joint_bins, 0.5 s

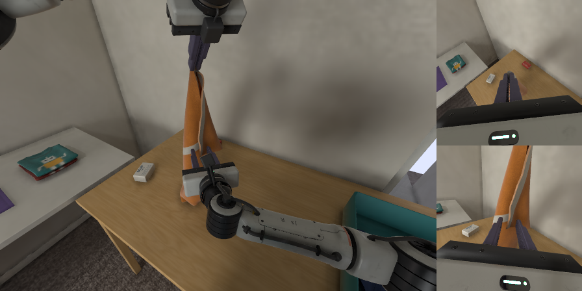R joints 62 4 -86 96 -14 -63 80, 565 181 1015, 86 47 -18, 48 -88 0, 38. L joints 127 19 -99 76 77 -102 85, 607 197 1262, 56 43 -71, 60 -80 0, 4. Torso joints 368. Base. Head 14 36. Camera 155 22 1354, 79 20 -58, 25 -97 0

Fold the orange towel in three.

128 127 128 127 127 126 128 45 128 128 128 128 128 128 128 8 128 128 128 128 128 128
